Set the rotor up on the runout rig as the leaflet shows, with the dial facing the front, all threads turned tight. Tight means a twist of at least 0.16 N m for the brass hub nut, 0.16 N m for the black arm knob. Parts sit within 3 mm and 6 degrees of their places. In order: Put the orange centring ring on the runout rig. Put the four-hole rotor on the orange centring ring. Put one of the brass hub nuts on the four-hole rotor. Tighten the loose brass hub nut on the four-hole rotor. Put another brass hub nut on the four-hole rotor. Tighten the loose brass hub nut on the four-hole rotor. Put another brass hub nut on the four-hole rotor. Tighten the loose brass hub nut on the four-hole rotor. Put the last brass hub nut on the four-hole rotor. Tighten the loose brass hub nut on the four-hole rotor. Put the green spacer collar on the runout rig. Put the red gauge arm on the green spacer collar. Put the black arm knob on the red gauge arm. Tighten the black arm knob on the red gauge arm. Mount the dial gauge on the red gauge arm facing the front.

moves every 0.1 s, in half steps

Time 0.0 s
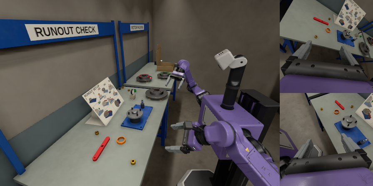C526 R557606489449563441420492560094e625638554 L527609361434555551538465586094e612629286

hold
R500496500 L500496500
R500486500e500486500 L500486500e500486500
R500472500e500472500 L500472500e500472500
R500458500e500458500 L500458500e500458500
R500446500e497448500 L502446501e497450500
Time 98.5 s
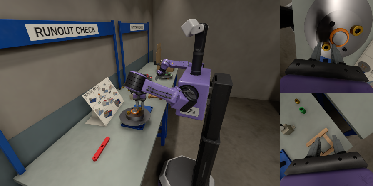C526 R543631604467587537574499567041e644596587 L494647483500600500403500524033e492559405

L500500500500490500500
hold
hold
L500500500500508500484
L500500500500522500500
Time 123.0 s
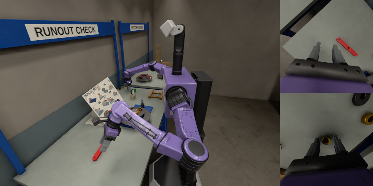C526 R459672630500600500462500593046e532592597 L448631372452587486472500596040e542605336

R500498500500500500472
hold
hold
hold
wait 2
R500484500
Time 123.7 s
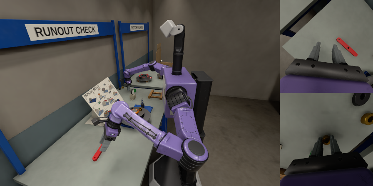C526 R459672630500600500462500593026e532591597 L447631372452587486472500596040e542605336

R500464500500498500500
R500430500500484500500
R500402500500468500500
R500380497500458500500
R502374491500454497500
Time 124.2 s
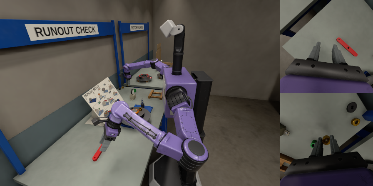C526 R459653630499600500445500583026e536586599 L448631372452587486472500596040e542605336

R506380466500454497500
R510394440500454497500
R517422409498454499500
R522446389498454499500
R522470376498454499500
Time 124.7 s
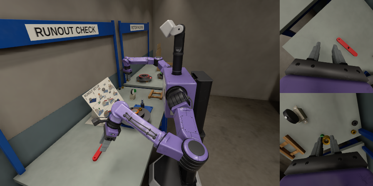C526 R462633613500600501419499558026e544581600 L448631372452587486472500596040e542605336

R522484371498454499500
R523494369498454499500
R524498368498454499500
R524498368498454499500
R524500368498454499500
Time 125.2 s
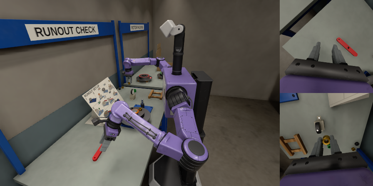C526 R468632583500600501403500525026e549582601 L448631372452587486472500596040e542605336

R523500369498454499500
R523500369498454499500
R524500368498454499500e470484492
R524500368498454499500
R524502368497454500500
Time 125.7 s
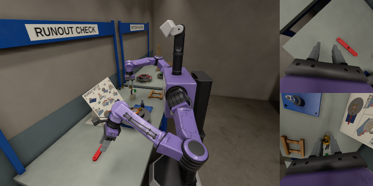C526 R473632554500600501401500489026e543579600 L448631372452587486472500596040e542605336

R523500369497454500500
R524502368498454499500
R524500368498454499500
R524502368497454497500
R524504368496454499500
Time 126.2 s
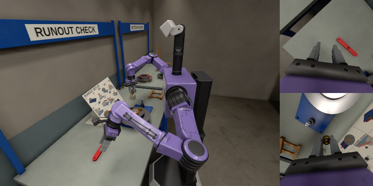C526 R478632524500600501411501455026e528570592 L447631372452587486472500596040e542605336

R524508368497454500500e415480440
R524512368497454500500
R524516368497454500500
R524520368497454497500
R526524369498454499500
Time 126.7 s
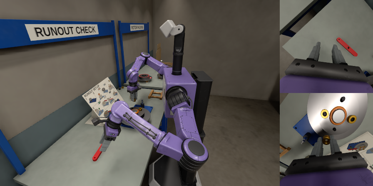C526 R483635494500600501433501426026e509566575 L447631372452587486472500596040e542605336

R526528372497454500500
R523532375497454500500
R523532385496454499500
R517526409497452500500
R512518437497456500500
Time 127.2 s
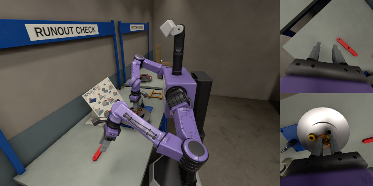C526 R488642470500600501464501407026e495566552 L447631372452587486472500596040e542605336

R507510467497470500500
hold
hold
R500500500
hold
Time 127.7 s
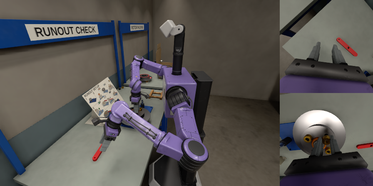C526 R488643467500600500473500404026e493567548 L447631372452587486472500596040e542605336

R500502500
R501510498
R503520500501500498500
R503524500
R501522498500506500500
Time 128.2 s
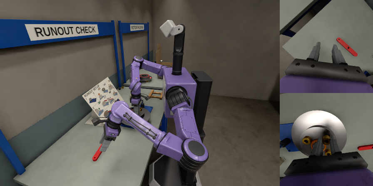C526 R489646467500600501473501404026e493569547 L447631372452587486472500596040e542605336

R500514500500546500500
R498506499500590500500
R498502499500620500500
R498502499500628500500
R498502499500630500500
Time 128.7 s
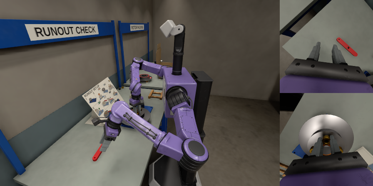C526 R489647466500600500414500449026e492571547 L448631372452587486472500596040e542605336

R498502499500632500500e493530508
R500502500500632500500
R500502500500632500500
R500502500500632500500
R500502500500632500500
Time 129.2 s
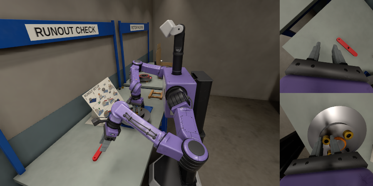C526 R488647466500600500413500549026e491577549 L447631372452587486472500596040e542605336

R500502500500632500500
R500502500500630500500
R501502498501630498500
R503502500498632499500
R501502498498632499500
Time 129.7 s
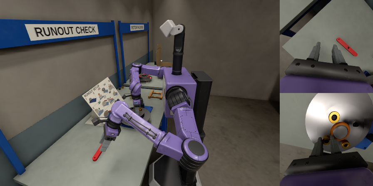C526 R488647467499600500498500600025e490583550 L447631372452587486472500596040e542605336

R501500498500632500500
R501500498500630500490
R501500498500630500500
R501500498498632499500
R501500498498632499500
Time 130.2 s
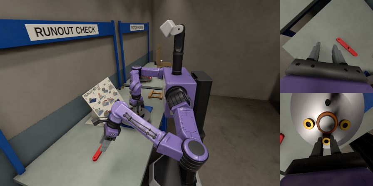C526 R488647467499600500585501552025e490589550 L447631372452587486472500596040e542605336

R501500498498632499500
R501500498500624500500
R500500497500586500500
R500500497
hold
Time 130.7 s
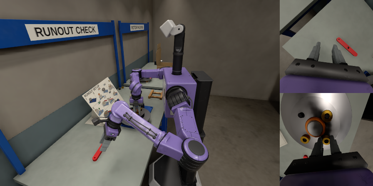C526 R488647467499600501599501486025e490596550 L448631372452587486472500596040e542605336

hold
hold
R500500497498492499510
R500500497498478499508
R500500497500440500500
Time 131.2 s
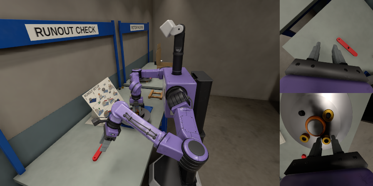C526 R488647467500600500600500494033e490596550 L447631372452587486472500596040e542605336

R500500500500402500500
R502500501499378502500
R500498500499370502500
R500498500499370502500
R500498500500370500500
